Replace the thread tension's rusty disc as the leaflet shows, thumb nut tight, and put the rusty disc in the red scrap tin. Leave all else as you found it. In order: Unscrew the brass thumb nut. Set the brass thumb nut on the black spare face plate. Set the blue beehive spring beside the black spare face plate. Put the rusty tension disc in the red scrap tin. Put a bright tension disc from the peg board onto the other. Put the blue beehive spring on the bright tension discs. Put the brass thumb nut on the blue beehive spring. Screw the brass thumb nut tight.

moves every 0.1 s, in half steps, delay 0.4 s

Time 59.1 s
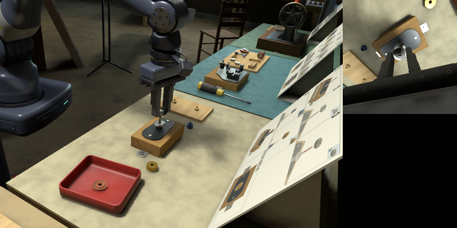C529 R502584404500600500432500427027e432488436

R498514500
R498508500
hold
hold
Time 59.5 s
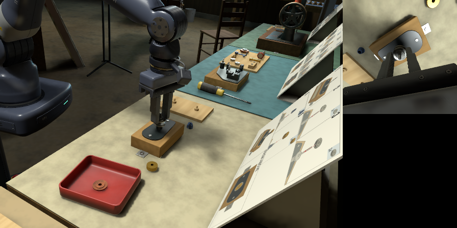C529 R502588404500600500432500427027e433490435

R498502500500500500513
hold
hold
hold
hold
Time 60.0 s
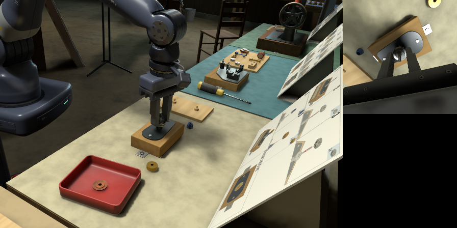C529 R502589404500600500432500427029e434490435

hold
R498478500
R498460502
R500456502500498500500
R504462504500498500490
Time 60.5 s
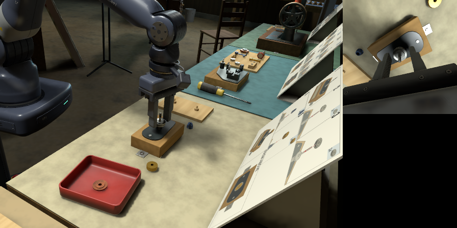C529 R502590404500600500432500427040e434490435

R512468512500496500500
R525476523500494500500
R541484537500490500500
R553492547500488500500
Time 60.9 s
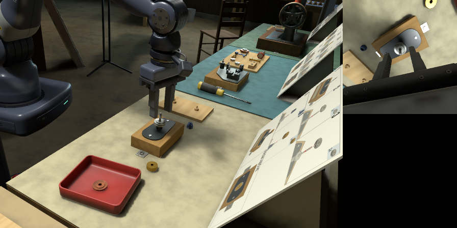C529 R502581404500600500433500426035e431488436

R555500549500486500500
R551508545500486500500
R543518537500490500500
R535530531500492500500
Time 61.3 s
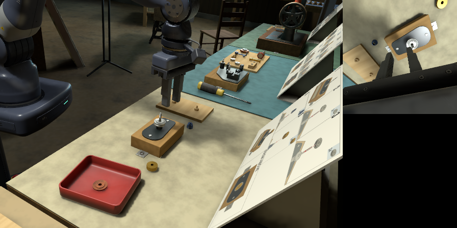C529 R511578412500600500438500422030e436490439

R525542523500494498500
R516550516502496498500
R508548508
R502544502500498500500
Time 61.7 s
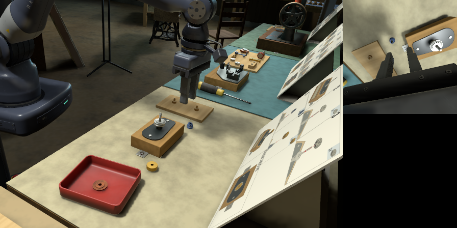C529 R521582420499600500445499417030e444496442

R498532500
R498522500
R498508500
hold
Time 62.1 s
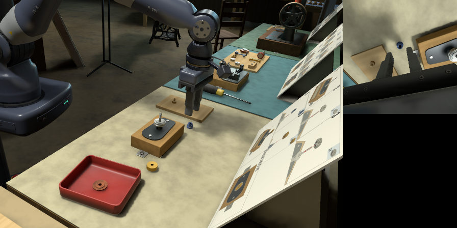C529 R524593423500600500447500415030e448500441

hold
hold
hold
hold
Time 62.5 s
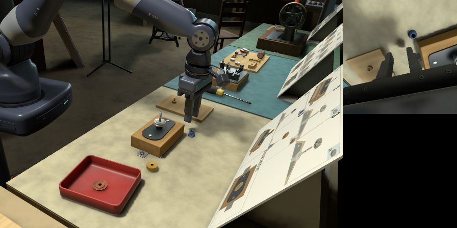C529 R524596423500600500447500415030e449501441

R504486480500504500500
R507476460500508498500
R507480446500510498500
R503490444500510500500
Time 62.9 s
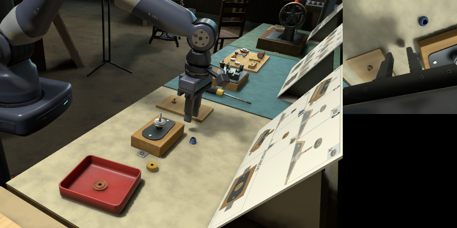C529 R524596423500600500447500415030e449500441

R499504446500510500500
R495514452500508500500
R493516464500506500500
R495512478500504500500
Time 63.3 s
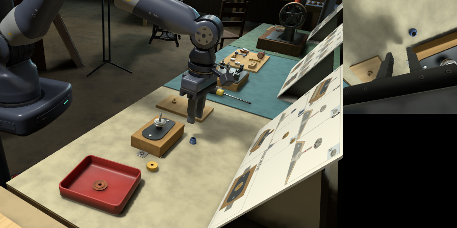C529 R525592412500600500441500419030e450503436

R496506490
hold
R498498500
hold
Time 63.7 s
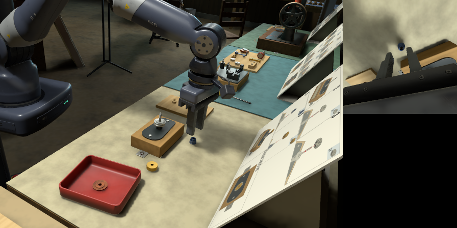C529 R525595404500600501437500422030e451505432

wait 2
R498516500
R498532500
R498532500
R500520500
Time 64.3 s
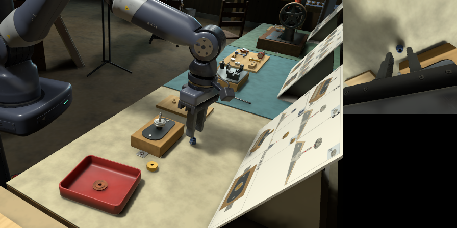C529 R525596404500600500437500422030e451505432

R498510500
hold
hold
R498498500500500500470
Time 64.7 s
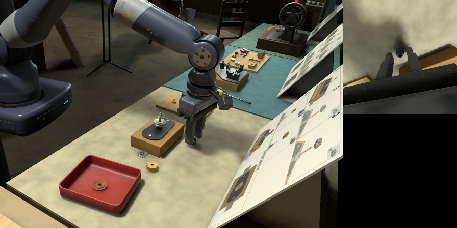C529 R525602404500600500437500422030e452508431

hold
hold
hold
hold
hold
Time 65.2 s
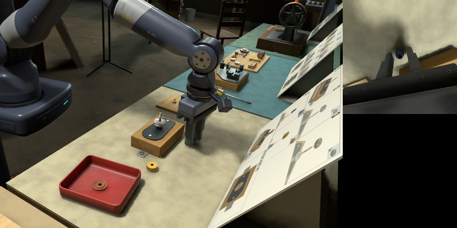C529 R525602404500600500437500422026e453508431

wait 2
R498476500
R498452500498502498500
R496430500
R492420502500500500500
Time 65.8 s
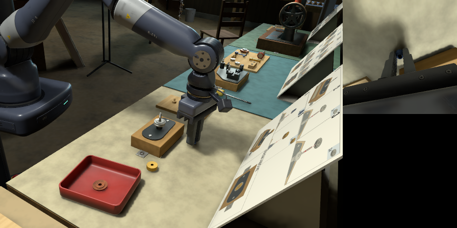C529 R525602404500600500437500422016e453508431

R484424500
R474440501500502500500
R462456501500504500500
R452468501
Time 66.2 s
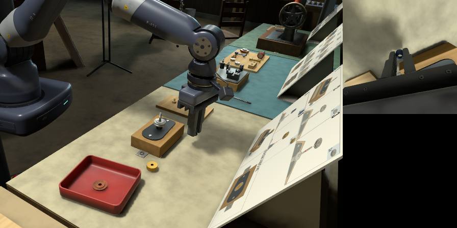C529 R524591404501600499437500423016e448502433

R440482499502504502500
R432494500500506502500
R436504502500506500500
R448508501
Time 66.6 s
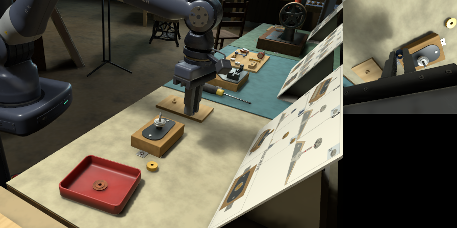C529 R518579404501600499435500424016e441495435

R468512499500502500500
R484514500
R492510500
hold
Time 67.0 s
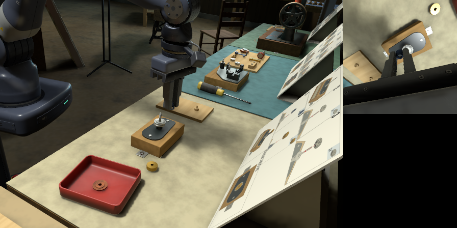C529 R505579404501600500433500426016e432488436

hold
hold
R500500502
R500504502
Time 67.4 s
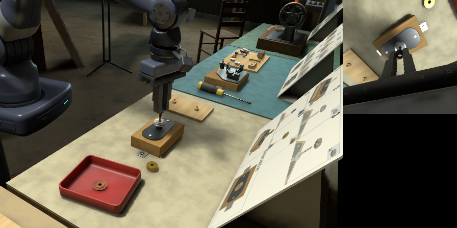C529 R502581404500600500432500426016e431488436

R500508500
R498510500
R498516500
R498522500
R500522500
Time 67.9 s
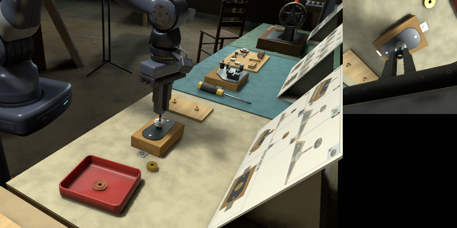C529 R502582404500600500432500426016e431488436

R500518500
R498510500
R498504500
hold
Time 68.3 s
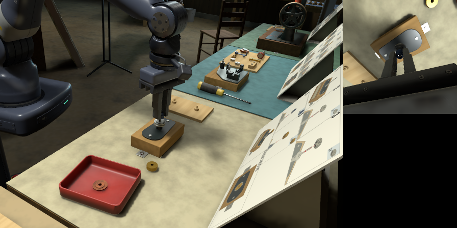C529 R502587404500600500432500426016e433489436

hold
R498502500500500500514
hold
hold
hold
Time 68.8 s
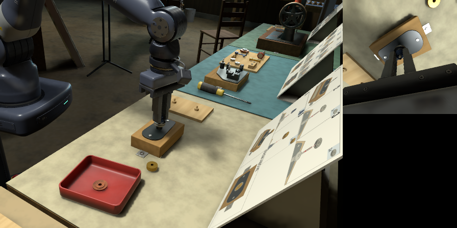C529 R502588404500600500432500426016e433489435

hold
hold
R498478500
R498458498
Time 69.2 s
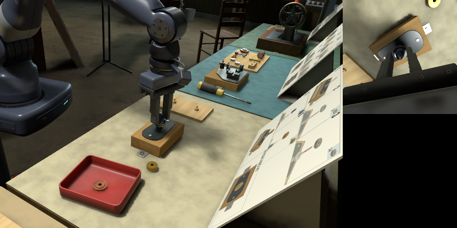C529 R502588404500600500432500426030e433489435

R498456494500502500500
R498466484500504500505
R495474462500508500500
R493480442500510500500
R490492424500514500500
